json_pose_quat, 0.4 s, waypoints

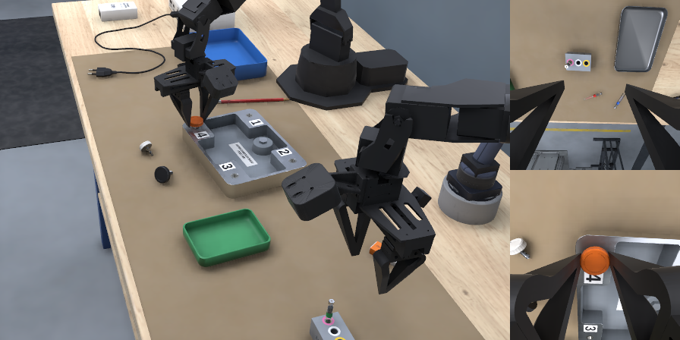R 402 -326 900, -1 1 -100, -97 -25 1, 29. L 354 245 1030, 4 3 -100, -1 100 3, 66. Camera 686 709 1552, -30 -76 -58, -94 33 5
{"right": {"position": [0.402, -0.326, 0.900], "rotation": [0.001, 0.790, -0.613, -0.007], "gripper": 0.029}, "left": {"position": [0.354, 0.245, 1.030], "rotation": [0.019, -0.003, 1.000, 0.017], "gripper": 0.066}}

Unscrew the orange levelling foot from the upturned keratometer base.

{"right": {"position": [0.401, -0.326, 0.900], "rotation": [-0.001, 0.978, -0.206, -0.008], "gripper": 0.019}}
